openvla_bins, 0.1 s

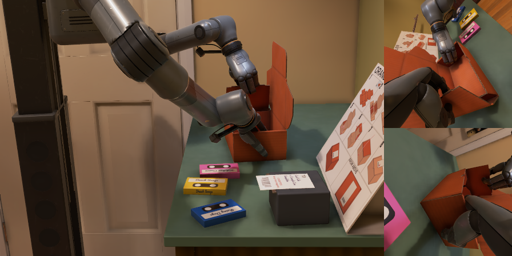R 193 61 1465, 58 74 35, -9 -37 93, 4, tips 17 37 123, 24 56 124, 6 57 124, -14 59 120. L 167 -97 1623, 30 81 50, -34 -40 85, 1, tips 16 -29 109, 24 -43 106, 6 -49 66, -13 -42 57. Base. Camera 544, -4 -95 -31

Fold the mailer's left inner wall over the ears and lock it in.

128 128 128 128 128 128 0 128 128 128 128 128 128 128 128 128 128 128 128 128 130 122 132 127 129 0 128 128 128 128 128 128 128 128 128 128 128 128 128 128 128
